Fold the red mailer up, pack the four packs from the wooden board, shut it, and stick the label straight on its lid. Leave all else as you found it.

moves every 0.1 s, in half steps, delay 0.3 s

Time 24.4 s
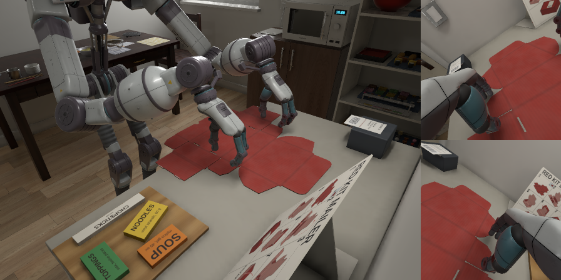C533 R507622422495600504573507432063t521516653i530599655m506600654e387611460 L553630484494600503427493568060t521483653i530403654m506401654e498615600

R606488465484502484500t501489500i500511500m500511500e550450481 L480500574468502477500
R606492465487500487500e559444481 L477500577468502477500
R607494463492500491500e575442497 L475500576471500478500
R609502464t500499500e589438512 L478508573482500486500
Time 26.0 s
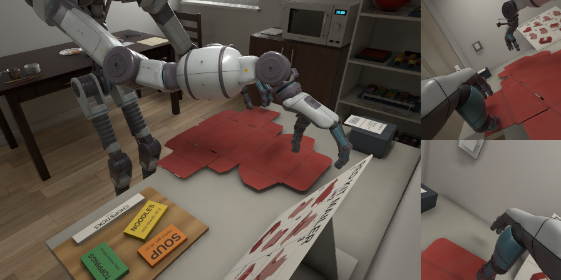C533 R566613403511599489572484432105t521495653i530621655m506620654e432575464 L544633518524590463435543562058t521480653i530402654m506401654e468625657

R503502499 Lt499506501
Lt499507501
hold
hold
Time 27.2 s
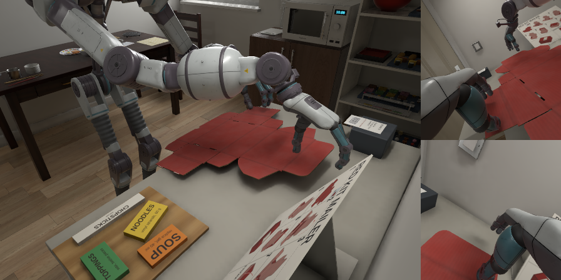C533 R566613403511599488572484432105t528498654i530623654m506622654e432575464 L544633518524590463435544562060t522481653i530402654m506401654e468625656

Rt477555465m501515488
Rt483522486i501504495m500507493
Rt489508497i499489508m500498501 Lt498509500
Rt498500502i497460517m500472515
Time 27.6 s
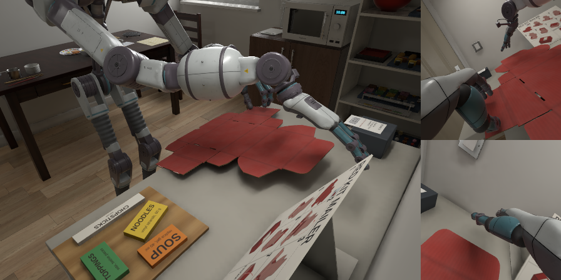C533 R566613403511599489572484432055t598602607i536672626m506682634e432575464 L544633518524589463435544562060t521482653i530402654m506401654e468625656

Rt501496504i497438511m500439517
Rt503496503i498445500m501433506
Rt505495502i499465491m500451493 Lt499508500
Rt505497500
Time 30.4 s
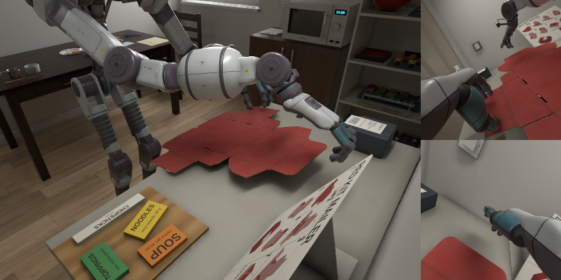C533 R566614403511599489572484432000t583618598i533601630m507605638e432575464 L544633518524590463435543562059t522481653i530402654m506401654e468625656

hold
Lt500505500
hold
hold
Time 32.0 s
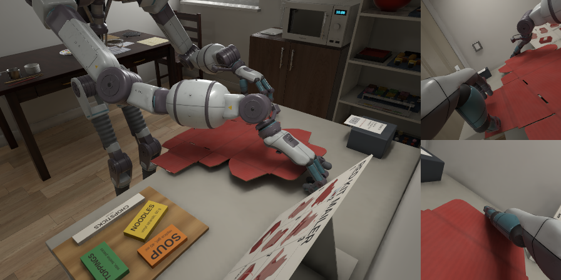C533 R556642404511599489572484432000t584618598i532590625m507593632e423590466 L544633518524590463435543562060t522482653i530402654m506401654e468625656

L516478482514502509500t500503500
L521496473524502516500t500497500
L523510469531502521500t500495500
L523512469533504521500
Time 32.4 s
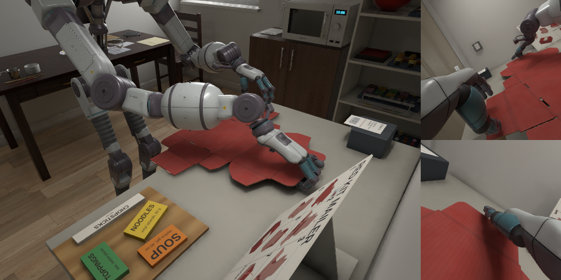C533 R553642407511599488572484432000t584618598i532590625m507593632e417596466 L545629517523591464434541563066t521488653i530402654m506401654e470624655

L524510470534504519500t500497500
L521512473532502519500
L515516480526502517500
L511522487517502512500
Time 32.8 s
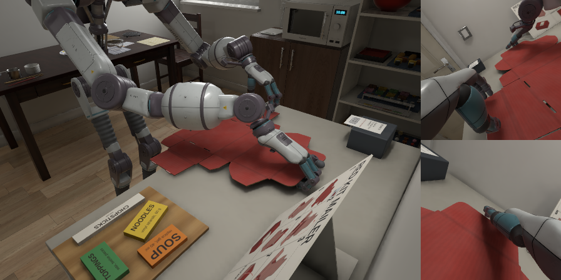C533 R553642407511599488572484432000t584618598i532590625m507593632e418595466 L549632512509598485432518571062t521484653i530402654m506401654e486620643

L504530493509502505500
L501532498
L498522499
Ri500500499 L497522501i500499501
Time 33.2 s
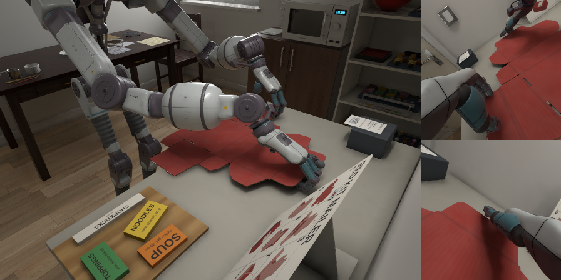C533 R553642407511599489572484432000t584618598i532590625m507593632e418595466 L552636509499600501432499573061t521483653i530402654m506402654e496616631

Lm500499501
hold
hold
Lt501500500
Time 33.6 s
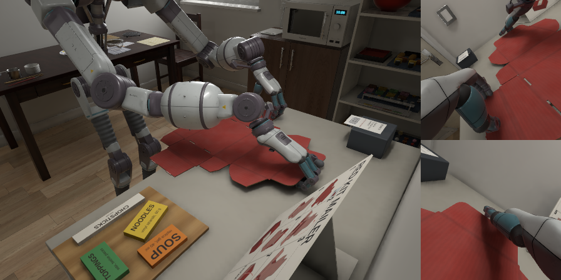C533 R552642407511599489572484432000t584618598i532590625m507593632e418595466 L552636508500600500432500573060t521482653i529402654m506402654e496616630

R505500497 Li501499501
R506500496 Lt501501500
L500522500503500503500i501498501
Ri500500501
R503500499 Li501498500
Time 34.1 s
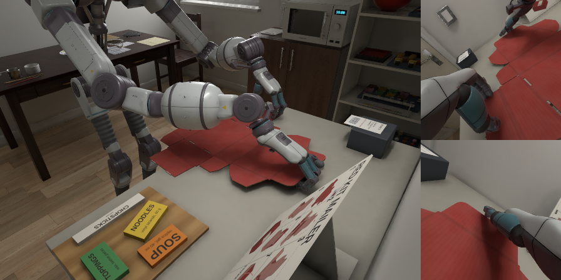C533 R553642407511599489572484432000t584618598i532590624m507593632e418595466 L552636508500600500432500573060t521482653i529402655m506402654e496616630

Lt501500500i501497500
R499478504500504500500 Lm499498500
R494438511500510500500
R489404520498510499500 Lt502500500
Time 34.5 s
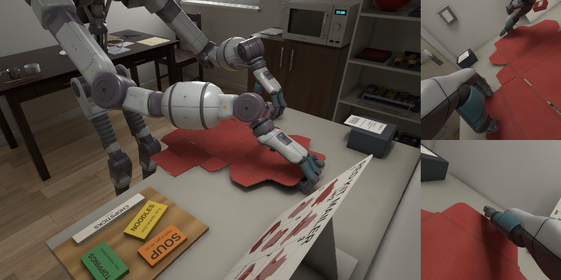C533 R553642407511599489572484432000t584618598i532590625m507593632e418595466 L552636508500600499432500573060t521483653i530402655m506402654e496616630

R484394524498506499500i501500499
R476400528495500496500e472506482 Li501496501m500498501
R472406533490496491500e460516481
R466414539487494487500e448524479
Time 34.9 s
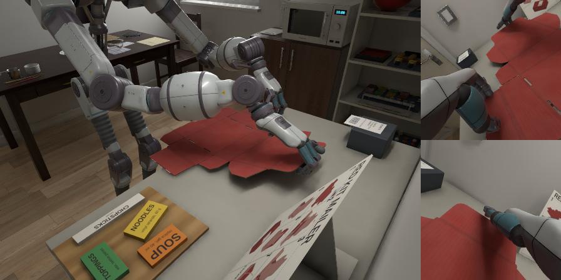C533 R550626411511599487568483428000t584618598i533590626m507593632e415596464 L552636508500600500432500573061t521483653i530402654m505401654e496616630

R461422548486494485500e443524475
R455426553486494485500i499499499e440524478 Lt501500500
R452434558486494485500
R449442561486492485500 Li500495500
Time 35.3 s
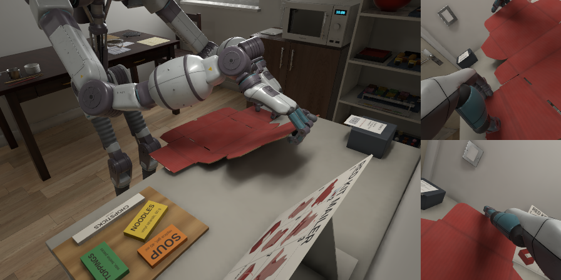C533 R543607418520596479568471432000t584618598i533591625m507593632e405600460 L552636508500600499432500573061t522483653i530402655m506401654e496616630

R447450567484492484500
R444458568484494484500i500499500e440534504
R443464572486494485500e439532505
R439470571486494485500e438534509
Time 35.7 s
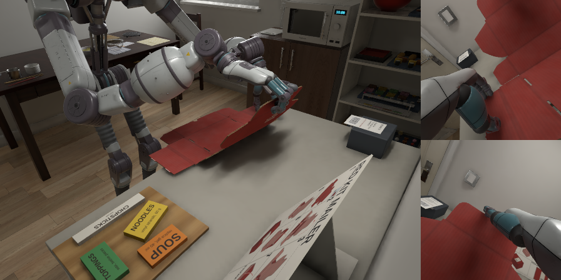C533 R534595429531591471567457439000t584618598i533590624m507593632e396605459 L552636508500600499432500573061t522483653i530402655m506401654e496616630

R438478574486492485500i500499500e436536515 Lm501498501
R435488578490494491500e442534517 Lt500500501
R434492580497494497500e452528518 Lm501499501
R434500580501496503500i500499500e462524519
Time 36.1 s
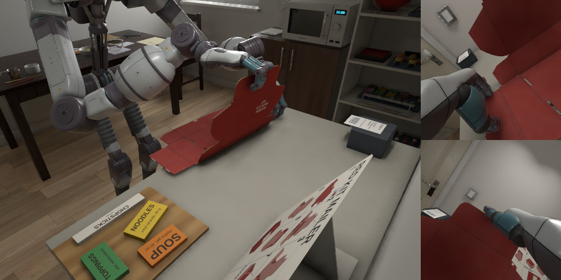C533 R522586444543582463563443447000t584618598i533590625m507593632e383612460 L552636508500600500432500573061t522483653i530402654m505401654e496616630

R434508581503496505500e466524520
R434518581504498508500e467526525 Lt500501500i500495501
R434528580506498508500e464526528
R435536576506498508500e458526531
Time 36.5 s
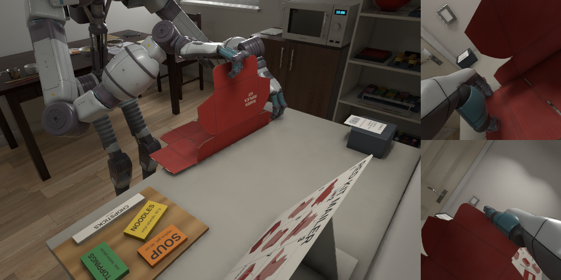C533 R507584460547580463563440451000t584618598i532590625m507593632e372618464 L552636508500600500432500573061t522482654i530402654m506401654e496616630

R436546574504496508500e452528533
R439554571504496508500e446530535 Lm500499501
R444562570506496508500e443528538
R447568565506498508500e439524539 Li500494500
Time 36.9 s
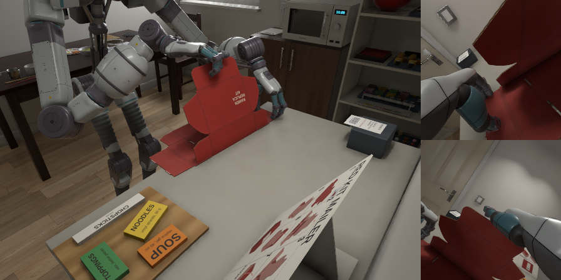C533 R491591479545583466566444451000t584618598i532590625m507593632e361625471 L552636508500600500432500573060t522482654i530402655m506401655e496616630

R449574561504498508500e431520538
R462562546502498507500e443516528 Lt500502499
R482534522e472508514
R509496490 Li500496500m500500501
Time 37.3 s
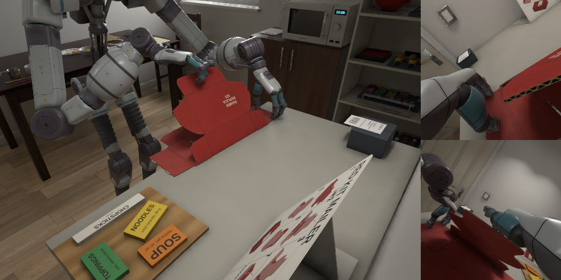C533 R479604493542586470570448450000t584618598i532590625m507593632e348630479 L552636508500600500432500573061t522482654i530401655m506401655e496616630

R535460465501500498500 L500522500t499500500
R550438445497502495500 Lt500499501i500497500
R556436436497504495500e569478462
R560442433497504495500e566474458
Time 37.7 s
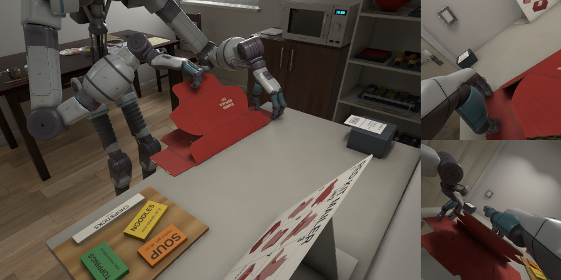C533 R478606494541586470571449451000t584618598i532590625m507593632e345631481 L552636508500600500432501573063t521484653i530400655m506401655e496616630

R565448431496502494500i500501500e559472462 Li500498500
R566456427496502494500e551472466 Lt500495500i500502500m500502500
R567464425496504494500e546472469 Lt500491499i500505500m500503500
R569474424496504494500e541474471 Li500506500
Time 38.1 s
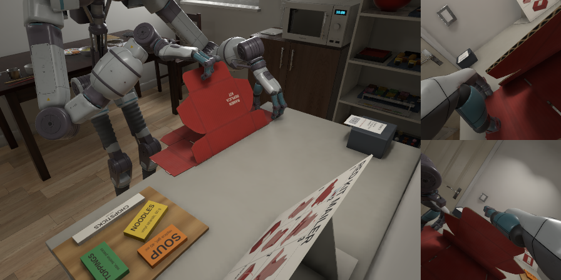C533 R489593481543584467568446450000t584618598i532589625m507593632e358627473 L552636508500600500432500573063t521484654i530400655m506401654e496616630

R572482422496502494500e536476474
R570490420496502494500e533478477 Lt500497500m500501500
R568494421496502494500e530478480 Lt500499500i500504500
R559474435497502495500e536474480 Lt500501500i500503500
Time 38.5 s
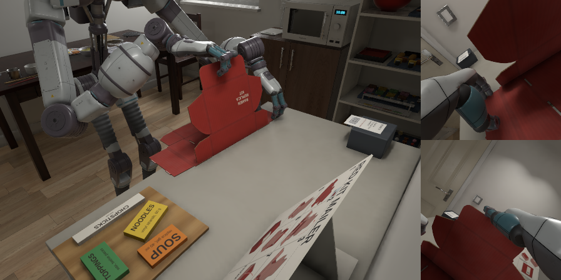C533 R502586466545582464565442450000t584618598i533591625m507593632e369621467 L552636508500600500432500573057t521478653i530401655m506402654e496616630

R542438455e548464476
R525432476e543468478 Lt500502500i500502500m500499500
R511462491e521482488 Lm500499500
R505494497 Lt500502500
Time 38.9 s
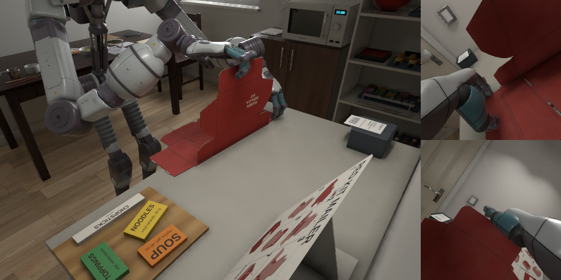C533 R515581452547580462563440450000t584618598i533591625m507593632e376616462 L552636508500600500432500573056t521478653i530401654m505403654e496616630

hold
Lt500503500i500502500
hold
hold
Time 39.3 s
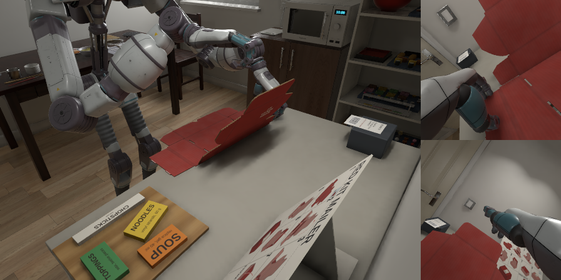C533 R517573450547580462562439451000t584618598i533591625m507593632e382611459 L552636508500600500432500573057t521478653i530401654m505402654e496616630

R502506501 Lt500503501
hold
hold
hold
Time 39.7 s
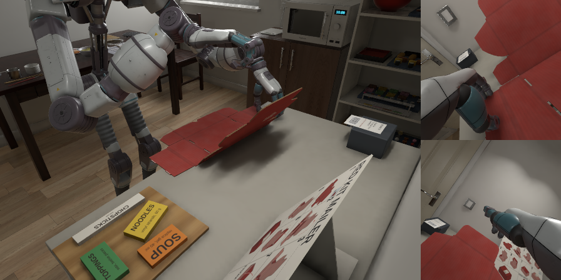C533 R517573450547579462562439451000t584618598i533591625m507593632e382611459 L552637508500600499432500573057t521479652i530401654m505402654e496616630

R503502499t502497502i500500503
Rt513473518i499507517m500504506
Rt507436541i498522528m500511512
Rt474403551i498536523m499528519
Rt431395537i498529510m499530516
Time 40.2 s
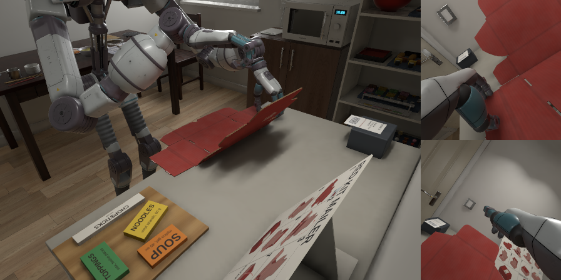C533 R517574450547579462562439451000t584618598i533591625m507593632e382612459 L552636508499600500432500573057t521478653i530401654m505402654e496616630

Rt437428516i499515501m499521508
Rt457463500m500510503
Rt485485496i500501500m500505501
Rt492494498
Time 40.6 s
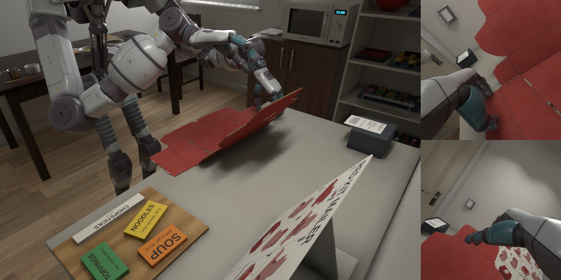C533 R517574450547579461562439451077t567525653i530626654m506619652e382612459 L552636508499600500432500573057t521478653i530401654m505402654e496616630

Rm500501500
R498504499t497505501i500498501m500498500
R477516507499492504500t499509501i500495501m500495500
R453530516499484510500t499511501i500492501m500492500 Li500501500
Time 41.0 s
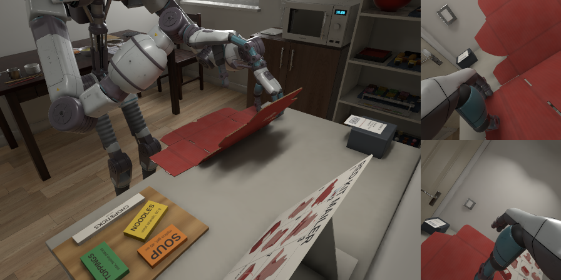C533 R517574450547579462562439451119t524487652i530630653m506630655e382612459 L552636508499600500432500573057t521478653i530401654m505402654e496616630

R444534516501476517500t500511500i500491500m500490500
R448526512500470519500t500510500i500490500m500489500e430474450
R453524508501466521500t500511500i500490500m500489500
R453524508501466523500t500511500i500490500m500489500
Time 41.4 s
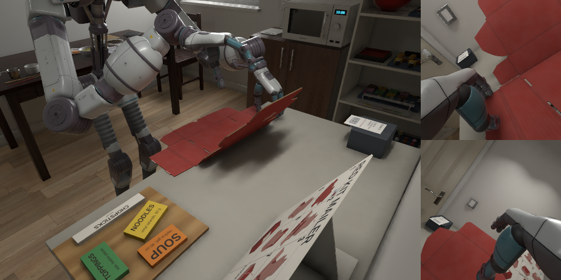C533 R510578452546581464568442456106t522497653i530623655m506624655e372612456 L552636508499600500432500573057t521478653i530401654m505402654e496616630

R453522508501466521500t500511500i500489500m500489500
R455522509501466521500t500505500i500489500m500489500
R456524505501466521500t500503500i500495500m500495500
R460524502501468523500t500503500i500495500m500495500
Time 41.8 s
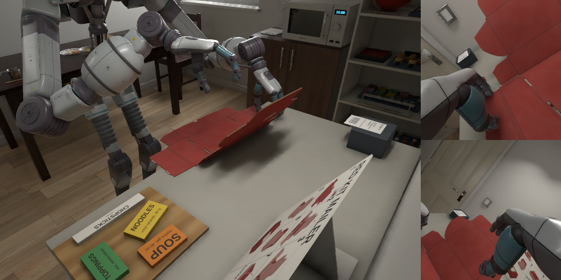C533 R501582455541587472582451471083t522508653i530611655m506612655e362606448 L552636508499600500432499573057t521478653i530400654m505402654e496616630

R461528496501468523500i500496500m500496500
R466532489503466522500t500498500i500499500m500499500
R471538480503466522500t500506500i500495500m500497500
R476538471501466521500t500501500i500499500m500499500
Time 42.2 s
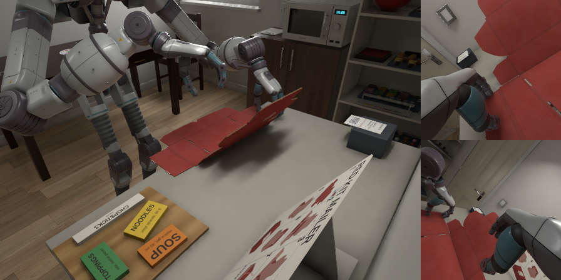C533 R491587456533592480593464492068t522514653i530602655m506602655e351598440 L552636508499600500432499573057t521478653i530400654m505402654e496616630

R481538469501468521500t500503500i500498500
R483538467501468521500t500499500i500501500
R485540468501468521500
R485540468501468523500
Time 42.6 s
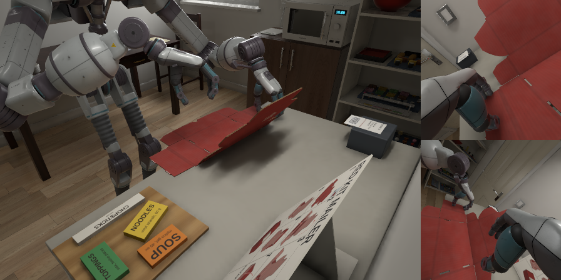C533 R484594453523596486597479514060t522518653i530597655m506599655e344589433 L552636508499600500432499573057t521478653i530400654m505402654e496616630

R487540468501468523500
R489540469501468521500
R491542470501468521500
R493544470500468521500 L497520503
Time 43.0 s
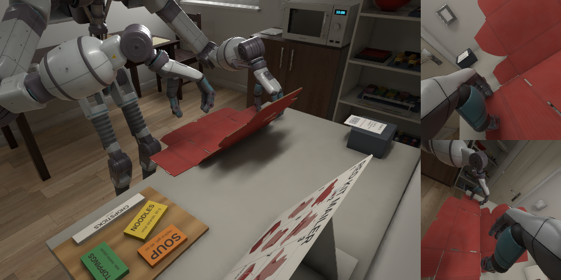C533 R480602447511599490593494536061t522517653i530598655m506599655e344583430 L552636508499600500432499573057t521478653i530400654m505402654e496616630

R499548472500468521500 L497510503
R504556474500470521500e549492497 L499498504
R512574475499482515500e539504504 L499486502
R516590476 L500478500t500502500
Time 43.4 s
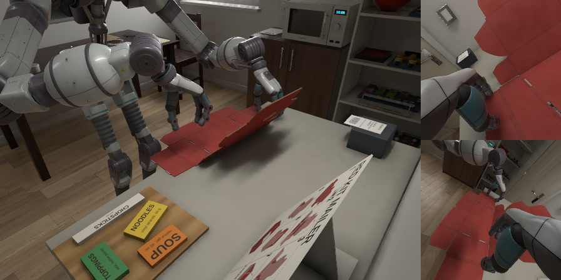C533 R477611441498600491582507556061t522517653i530598655m506599655e350581428 L552636508499600500432499573057t521478653i530400654m505402654e496616630

R512586483 L498482499
R509564486500500500500
R513534485
R516516484
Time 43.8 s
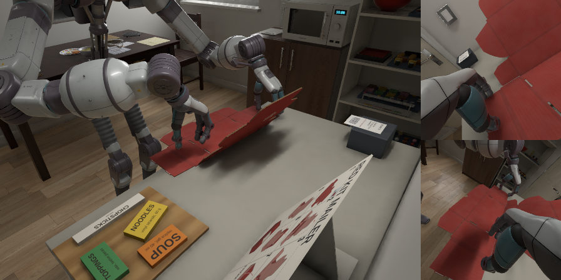C533 R479625436489599490573515567061t522517653i530598655m506599655e358582429 L552634508499600501432498573060t521481653i530401654m505402654e497615629

R519504481
R519502481
R519502479
R518500485
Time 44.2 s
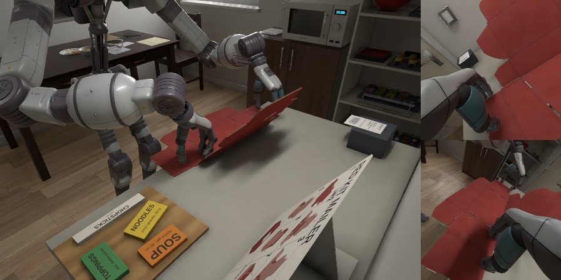C533 R482634432489599490573515567061t522517653i530598655m506599655e362584431 L552633508499600501432498573061t521482653i530401654m505402654e497615629

R510496516
R504492552
R509494570
R521496572
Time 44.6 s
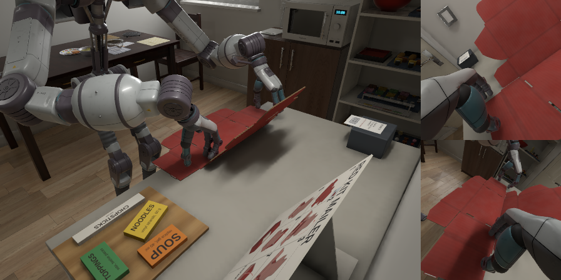C533 R485633428489599490573515567061t522517653i530598655m506599655e365584431 L552633508499600501432498573061t521482653i530401654m505402654e497615629

R530502571
R532502569
R532502569e530508512
R530502564
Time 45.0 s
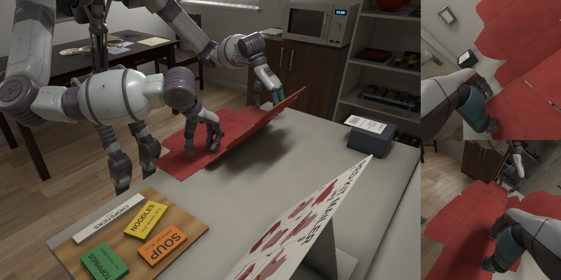C533 R487632440489599490573515567061t522517653i530598655m506599655e366586433 L552633509499600501432498573061t521482653i530401654m505402654e497615629

R518502542
R507502517
hold
hold
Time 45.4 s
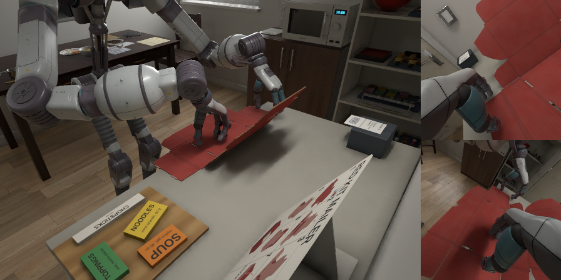C533 R494632454489599490573515567061t522517653i530598655m506599655e372588435 L552633508499600501432498573061t521482653i530401654m505402654e497615629

hold
R500500500
R497498501
hold
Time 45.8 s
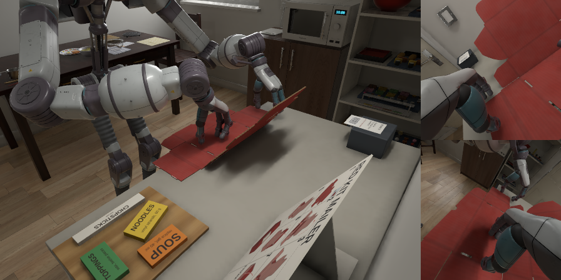C533 R495632456489599490573515567061t522517653i530598655m506599655e373588436 L552633508499600501432498573061t521482653i530401654m505402654e497615629

hold
hold
R506512500500490500500 L471480505490502491500
R513522500500484500500 L440464510478504482500
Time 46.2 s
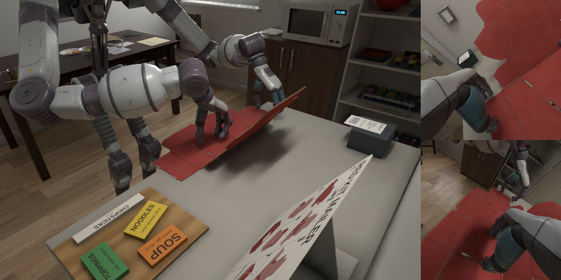C533 R495632457489599490573515567061t522517653i530598655m506599655e373588436 L552633508499600501432498573061t521482653i530401654m505402654e497615629

R511526504500486500500 L415466514473506479500
R503522503 L407480516473506479500
R499526502i500502500 L400488516473508479500
R498534499i500504500 L400492516473508479500e414526577
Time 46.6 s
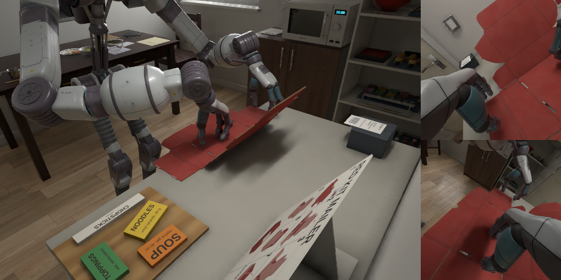C533 R496634456490599490569514571061t522517653i530598655m506599655e375589436 L547630509505600495433507574061t521482653i530401654m505402654e494617634

R496534499 L402492516473506479500e406524575
Ri500507501 L402494516473506479500
Ri500508502m499504501 L403496515473506479500
Ri501509502m499505502 L404498511473506479500
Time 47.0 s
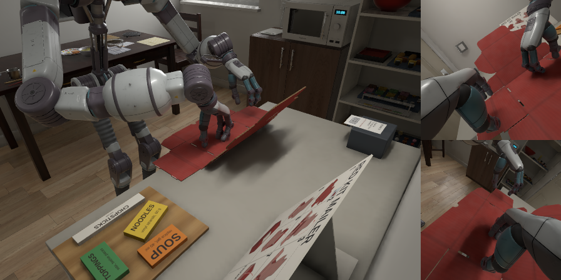C533 R497636457492599491567512573058t522517653i530594654m506596654e376589437 L527626512519595476440531574061t521482653i530401654m505402654e478622650

Ri501510502m499506502 L408510504476506482500
Ri501511502m500506502 L416526494482506486500
Ri501512502m500506502 L430548482
Ri501512502m500506502 L448562473497500497500
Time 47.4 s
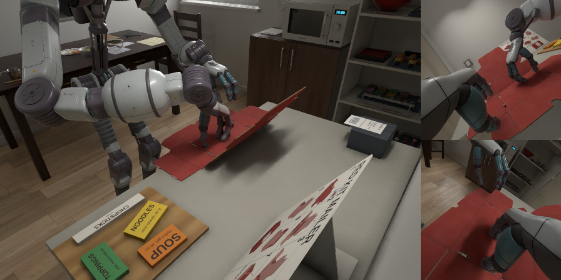C533 R497636457493599492567511573057t522517653i529594653m506596654e375590437 L508624514531585458449553568061t521482653i530401654m505402654e455627662

Ri501513502 L480568464498500499500
Ri501513501m500506501 L509562459
Ri501514501m499506501 L536534453
Ri501514501 L546500454
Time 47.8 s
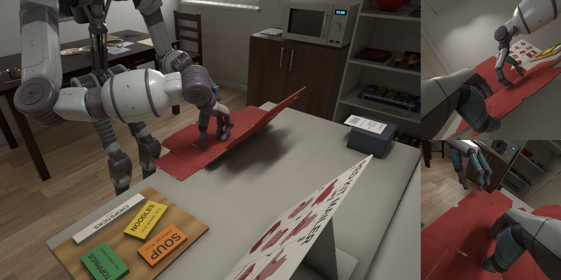C533 R497636457493599492567511573059t522517653i530595654m506597654e375590437 L492632511536579450454561565061t521482653i530401654m505402654e432631663

Ri501515501 L535466469e562504472
L516448489502500501500e552498488
R497534501i501516500m500505501 L511438493502500501500e549498486
L517438487503500503500t500495500e550500476
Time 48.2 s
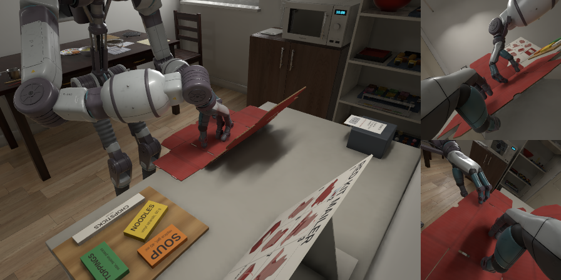C533 R497635457493599492567511573060t522517653i530595655m506599654e375590437 L497639503536578449455562564061t521483653i530401654m505402654e433635655

Ri501517500 L524442478t500494499e557500466
L533450471503500503500
Ri501517500 L539462464t500492499
L547470460505500504500
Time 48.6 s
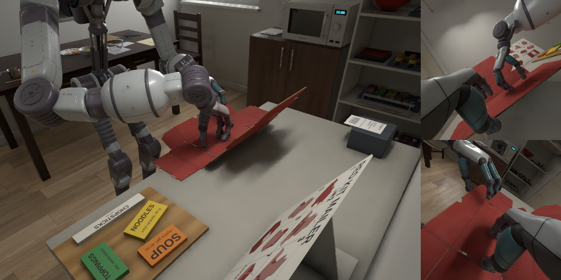C533 R497636456493599492567511573060t522517653i530596654m506599654e375590437 L499629501535579451454561565065t521487653i530401654m505402654e442635652

Ri501518501 L550486455510500508500t500490500
Rm500503502 L554502450517500512500t500489500
L555520448518500514500t500489500
Ri501518500m500502501 L552528452518502514500t500490500
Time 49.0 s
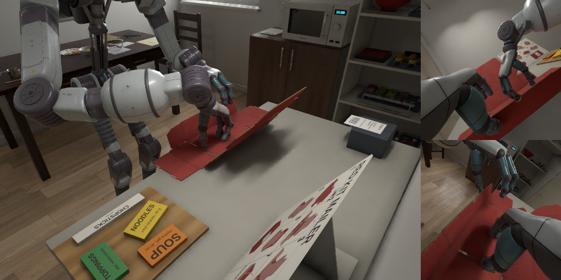C533 R497636456493599492567511573061t522517653i530597654m506600654e375590437 L506620494534581452453559566065t521487653i530401654m505402654e454635642

L535526469
Ri501519499m499501501 L516512489505500504500
L492498512
Ri501520499 L475486524t500496499
